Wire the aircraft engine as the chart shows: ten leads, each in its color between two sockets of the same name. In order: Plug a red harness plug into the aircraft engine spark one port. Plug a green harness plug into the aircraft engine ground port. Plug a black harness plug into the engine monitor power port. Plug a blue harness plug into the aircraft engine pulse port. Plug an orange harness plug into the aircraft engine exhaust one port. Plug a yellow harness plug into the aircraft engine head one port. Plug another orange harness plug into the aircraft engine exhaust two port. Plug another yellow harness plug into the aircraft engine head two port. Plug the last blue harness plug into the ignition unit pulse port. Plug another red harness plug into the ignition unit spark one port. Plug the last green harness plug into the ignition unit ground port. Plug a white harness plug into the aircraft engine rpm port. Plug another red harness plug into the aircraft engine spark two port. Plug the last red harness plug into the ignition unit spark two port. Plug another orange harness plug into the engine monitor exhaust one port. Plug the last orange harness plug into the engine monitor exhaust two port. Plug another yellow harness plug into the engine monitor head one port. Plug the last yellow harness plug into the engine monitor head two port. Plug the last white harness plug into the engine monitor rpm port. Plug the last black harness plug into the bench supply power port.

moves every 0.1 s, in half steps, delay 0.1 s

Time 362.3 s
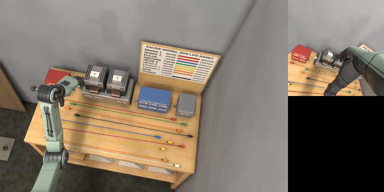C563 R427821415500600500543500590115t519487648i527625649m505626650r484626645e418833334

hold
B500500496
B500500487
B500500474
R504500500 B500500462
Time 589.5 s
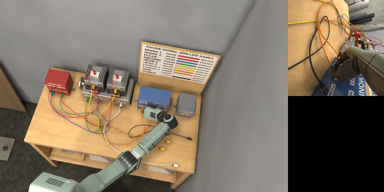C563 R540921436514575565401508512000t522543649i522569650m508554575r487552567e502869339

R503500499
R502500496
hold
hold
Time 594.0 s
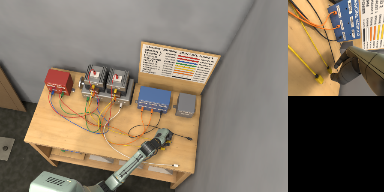C563 R566926387561579492515498599009t519537649i521576650m508553590r487548579e469900305

R500520500
R500516500
R500510500
hold
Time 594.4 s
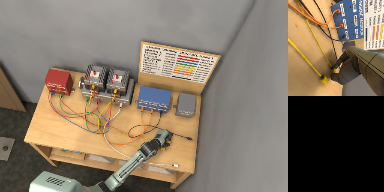C563 R566929387561579492515498599008t519537649i521576650m508553590r487548579e468900304

Rt501499500
hold
Rt501502500i500498500
Rt501505500i501495500
hold
Rt501505500i501494500
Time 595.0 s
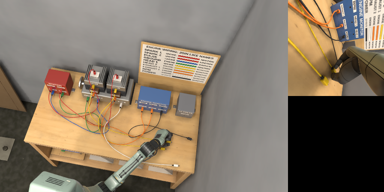C563 R566929387562578493515497599004t519540649i521574651m508553590r487548579e468900304

Rt500504500i501493500
Rt500504500i501493499
R501506498t501506498i502491497
Rt502520492i504478491m500500497r500501497
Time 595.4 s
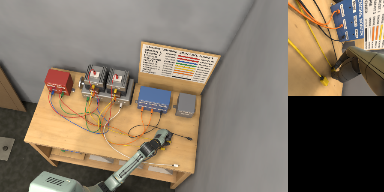C563 R566929387562578493515497599001t519542649i521571651m508553590r487548579e468900304

Rt504532486i506467484m500499496r500500496
Rt504534484i507464482m500500496
Rt505533485i507464482m500500496r500500497
Rm500500496r500500497
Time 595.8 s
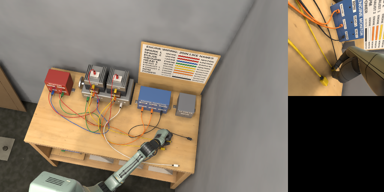C563 R566929387562578493515497599000t518545648i522570650m508553585r487548575e468900304

Rm500500496r500500497
Rm500500496r500501497
Rm500500496r500501497
hold
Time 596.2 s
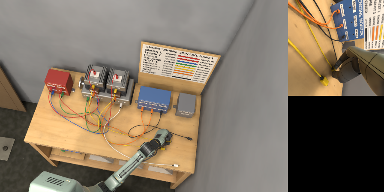C563 R566929387562578493515497599000t518545648i521570650m508553579r487549571e468900304

R499502497t507533485m500501497r500501497
R499484497497498501500
R499460497498492499500
R498436499500476500500t506530487i506467485m500500499r500502499
